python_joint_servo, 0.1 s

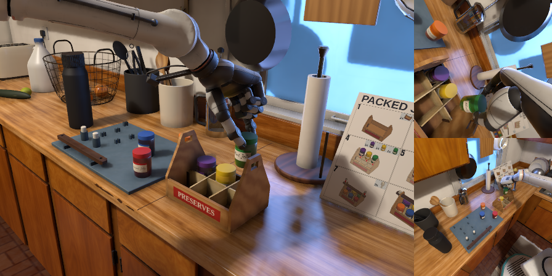R joints 5 25 79 -2 36 -62, 821 -65 189, 27 -41 -87, 83 55 0, 28, tips 22 32 176, 22 99 178, 9 64 89, -14 60 80, -31 60 72. Torso joints 503. Base. Camera 392 -695 495, 42 82 -38, 89 -45 2
arm.servo_j([0.084, 0.432, 1.377, -0.031, 0.626, -1.088])
arm.gripper.move(0.028)
arm.move_thumb(0.022, 0.032, 0.176)
arm.move_index(0.022, 0.099, 0.178)
arm.move_middle(0.009, 0.064, 0.089)
arm.move_ring(-0.014, 0.060, 0.080)
arm.move_little(-0.031, 0.060, 0.072)
torso.move(0.503)
base.move(0.000, 0.000, 0.000)

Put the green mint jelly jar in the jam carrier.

arm.servo_j([0.095, 0.454, 1.435, 0.024, 0.530, -1.103])
arm.gripper.move(0.012)
arm.move_thumb(0.024, 0.058, 0.170)
arm.move_index(0.025, 0.074, 0.171)
arm.move_middle(0.009, 0.063, 0.089)
arm.move_ring(-0.015, 0.061, 0.079)
arm.move_little(-0.030, 0.059, 0.073)
